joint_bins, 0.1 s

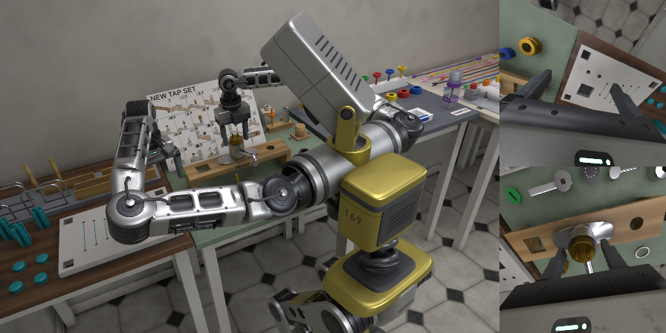R joints 111 -4 -100 60 -66 91 -108, 476 65 944, -1 0 -100, -16 -99 1, 65. L joints 136 76 -114 108 107 -107 32, 360 380 980, 0 0 -100, 0 100 0, 110. Torso joints 287. Base. Camera -442 565 1535, 71 -42 -56, -56 -83 -8

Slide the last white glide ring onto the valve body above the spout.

132 128 131 125 130 133 126 150 128 128 128 128 128 128 128 255 128 128 128 128
